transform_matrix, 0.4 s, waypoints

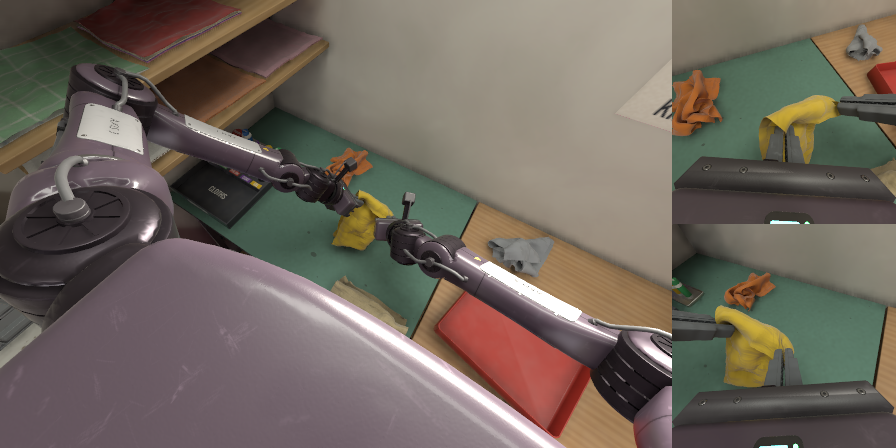R 522 139 185, 60 38 -70, 53 -85 -1, 3. L 521 248 186, 58 -31 -76, -47 -88 0, 3. Base. Head 35 59. Camera 112 41 834, 41 29 -86, 57 -82 0
right matrix: 0.597 0.527 0.605 0.522 0.366 -0.850 0.380 0.139 0.714 -0.006 -0.700 0.185; gripper: 0.003
left matrix: 0.668 -0.470 0.576 0.521 -0.356 -0.883 -0.307 0.248 0.653 0.000 -0.757 0.186; gripper: 0.003
base: 0.000 0.000 0.000
head: 0.608 1.037

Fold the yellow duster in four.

right matrix: 0.611 0.527 0.591 0.552 0.379 -0.850 0.367 0.137 0.695 0.000 -0.719 0.152
left matrix: 0.703 -0.469 0.535 0.554 -0.374 -0.883 -0.283 0.249 0.605 -0.001 -0.796 0.155; gripper: 0.004
